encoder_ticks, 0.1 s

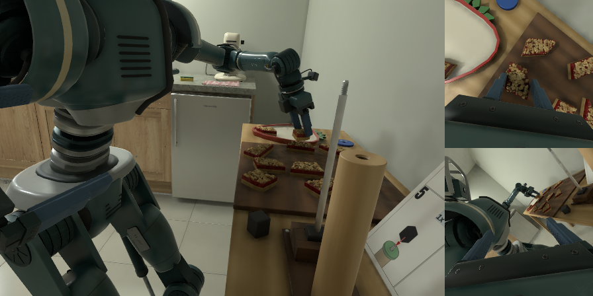R joints -32 24 60 129 -35 103 -22, 181 -292 221, 17 98 0, 79 -14 -60, 110. L joints 48 75 -52 125 -124 88 78, 423 367 87, 35 22 -91, 53 -85 0, 50. Torso joints 404. Base. Camera 397 -499 314, -23 91 -34, 96 26 5
1685,2317,2733,3512,1651,3223,1803,110,2594,2902,1451,3472,636,3049,2940,50,404,0,0,2048

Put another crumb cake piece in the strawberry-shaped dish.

1685,2317,2733,3512,1651,3223,1803,110,2566,3000,1463,3415,705,2900,2748,46,404,0,0,2048
